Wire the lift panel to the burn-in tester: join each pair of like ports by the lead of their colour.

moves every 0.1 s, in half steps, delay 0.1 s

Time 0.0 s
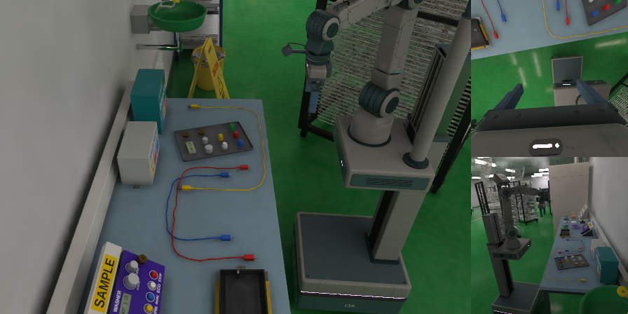C539 R558670525500600500503500600110e627601578

hold
B505500500
B517500500
B533500500
B546500501
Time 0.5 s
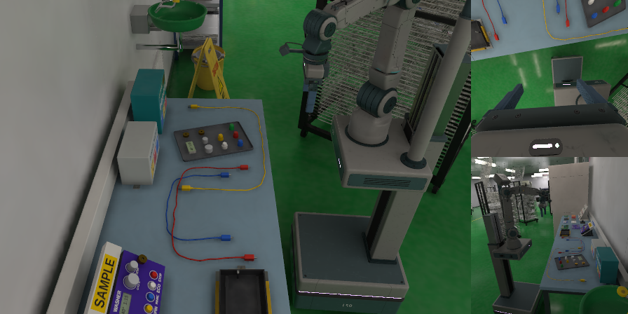C539 R554670525500600500503500600110e624601578

B554500501
B555500501
B550500501
B539500500
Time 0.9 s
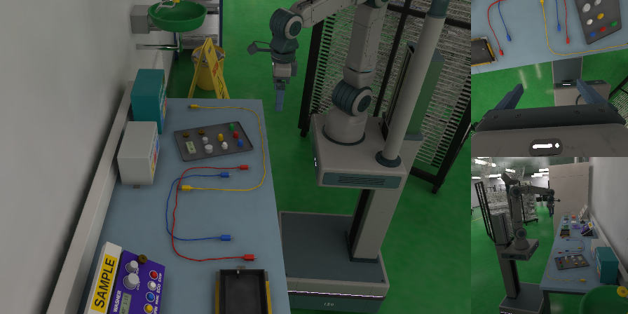C539 R528670526500600500503500600110e597601579

B525500500
hold
hold
hold
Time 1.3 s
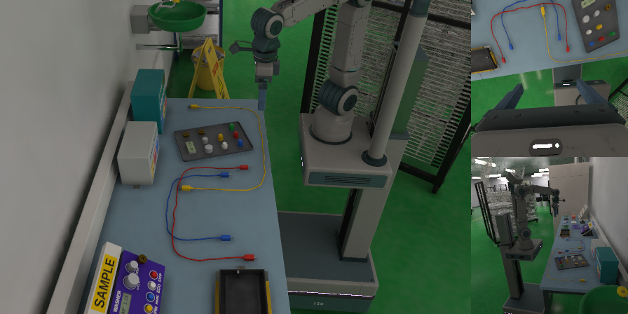C539 R522670527500600500503500600110e591601579

hold
hold
hold
hold
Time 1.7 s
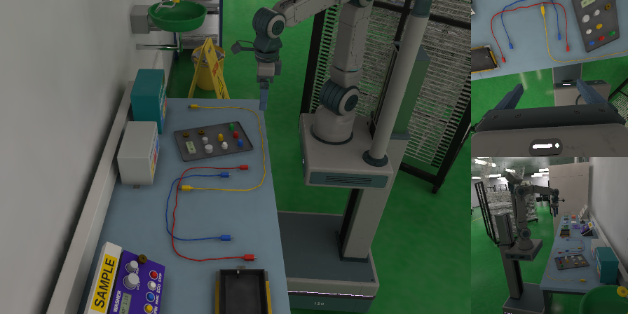C539 R522670526500600500503500600110e591601579

R500506500
R500518500e500518500
R500534500e500536500
R500546500e500546500
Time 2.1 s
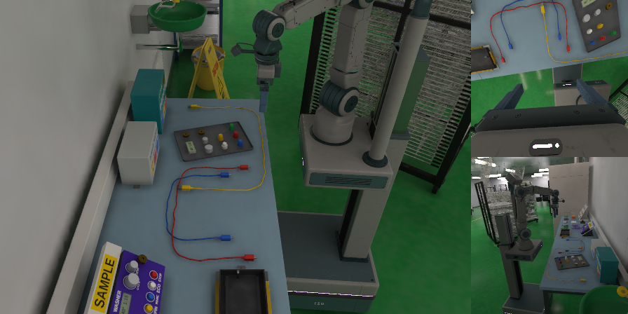C539 R522673526500600500503500600110e591602579

R500554500e500544500
R500550500e500542500
R500542500e500542500
R500540500e500542500
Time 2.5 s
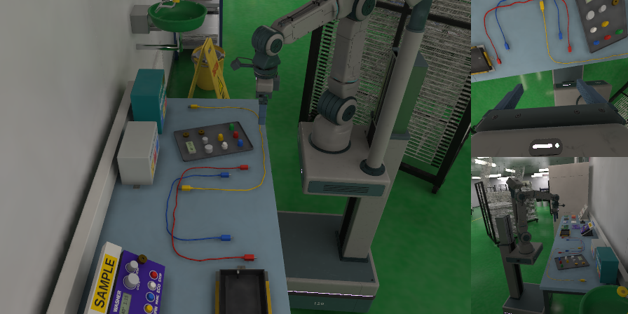C539 R522685526500600500503500600110e591614579

R502540501e500542500
R500540500e500542500
R499538502e500542500
R499528502e502542501
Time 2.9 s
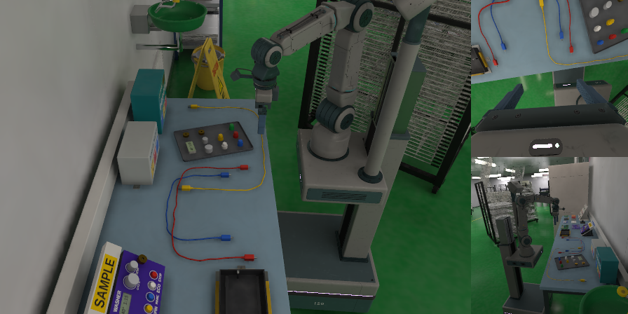C539 R522693526500600500503500600110e591623579

R500512500
hold
hold
hold
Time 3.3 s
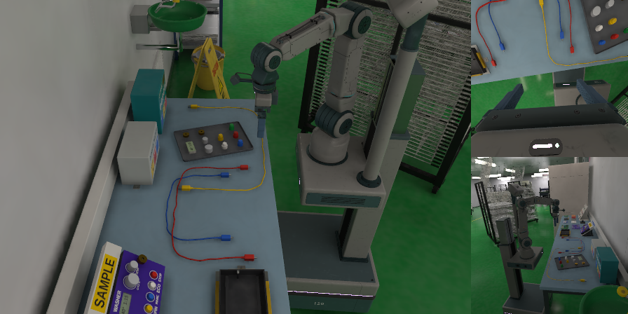C539 R522695526500600500503500600110e591626579

hold
R496506502499508502500
R492514504500518503494
R484524509501536506500
R475536512501552508493
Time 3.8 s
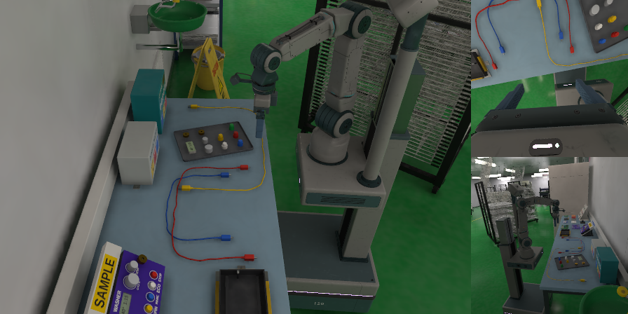C539 R521697527499600500513500599104e591626579

R467546516505568511500
R463554518506578512493
R462556520508582513500
R462556522509584511493
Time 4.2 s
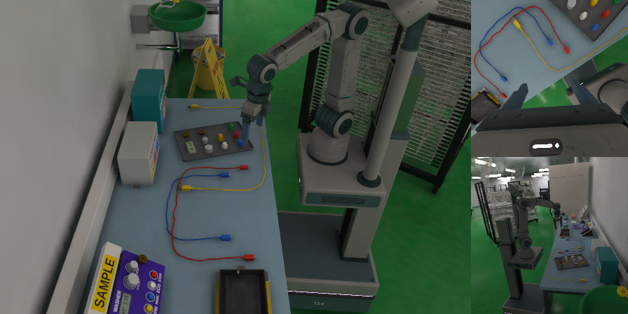C539 R514707531492599507560499580090e586627576

R463556521510584510500
R465556522511584508493
R467556523515584506500
R468556521515582503493
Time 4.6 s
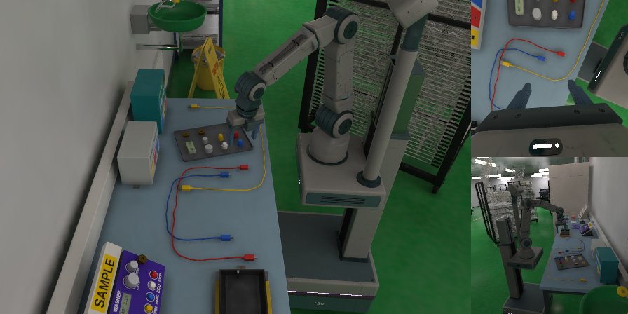C539 R507717535493598518593500537076e578628571

R467556519513582502500
R469554520514584500493
R472556519514584498500
R471556517513582495493
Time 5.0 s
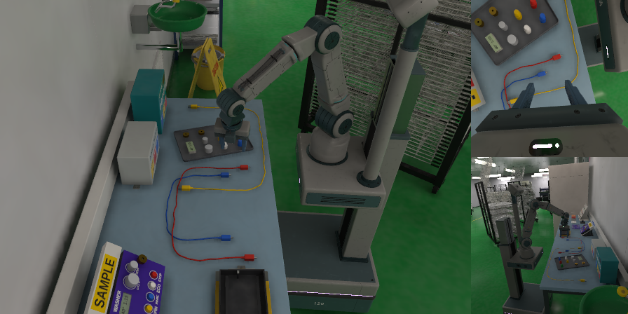C539 R500731540510595529595499469062e559635559

R472556515512582494500
R472556515511582491493
R474556513510582490500e431552469
R473554511508582489496e441556459
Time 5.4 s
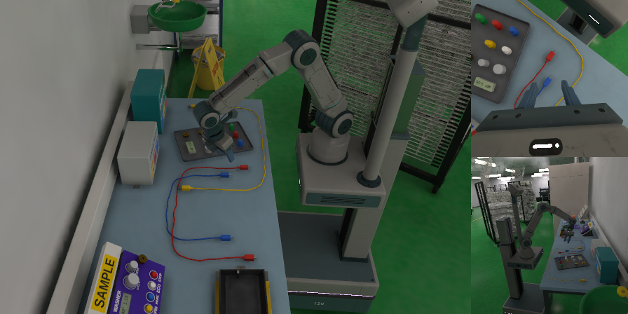C539 R494743543534591524559500419048e543646553

R475548507505572489500e453558448
R477540506503560492500e468558441
R483526503501540496500e481546450
R492514501500524497500e490530466
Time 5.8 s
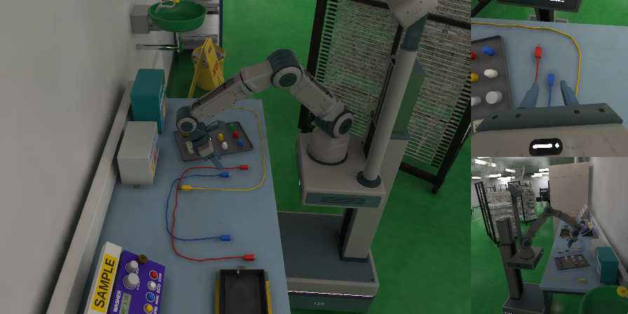C539 R489752545548587508516500401044e536655544

R497506500500512497500e495516479
R500504500501504498497
R500502500500500500497
hold
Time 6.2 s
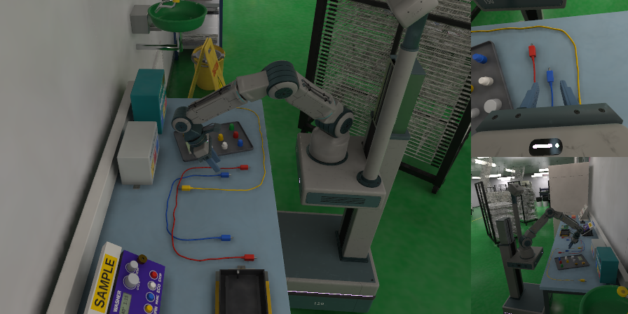C539 R488754545550586502504500400041e535660539

hold
R507510500e505508482
R514522500500500500492e510516468
R523536499e513524458
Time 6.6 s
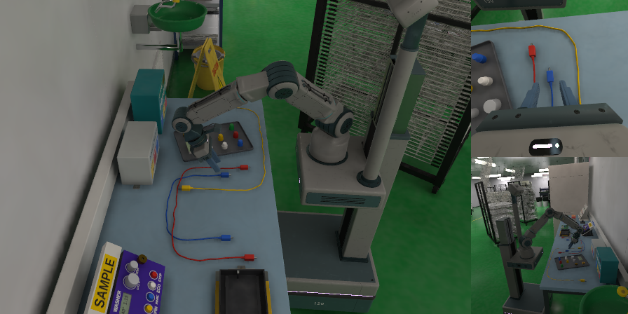C539 R489755545550587502505500400033e535661536

R526542501e511520464
R523536502
R516522501
R507510500
